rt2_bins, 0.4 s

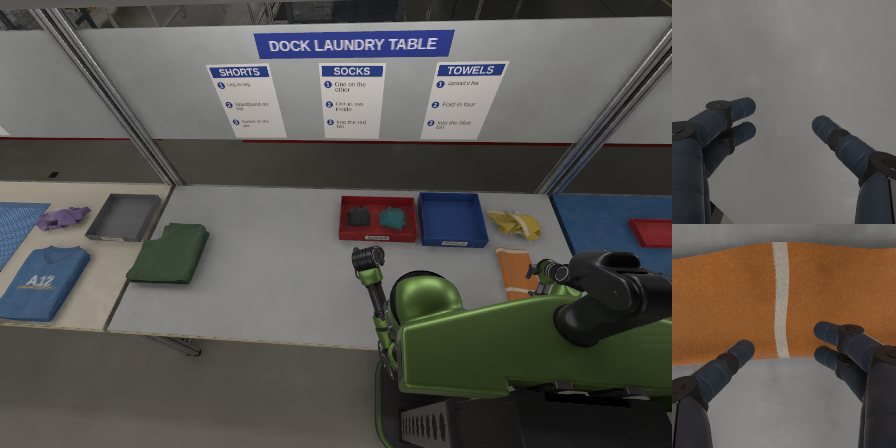R 384 -327 89, 0 0 -100, -100 -2 0, 50, tips 0 -34 146, 12 33 147, -12 33 146. L 395 301 116, 0 0 -100, 87 -49 0, 47, tips 0 33 146, 12 -32 147, -12 -31 147. Base. Camera -129 355 1248, 55 8 -83, 7 -100 -5

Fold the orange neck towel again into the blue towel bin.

0 128 128 114 128 128 128 154 128 128 128 128 128 128 128 128 128 128 128 114 128 128 128 159 128 128 128 128 128 128 128 128 128 128 128 128
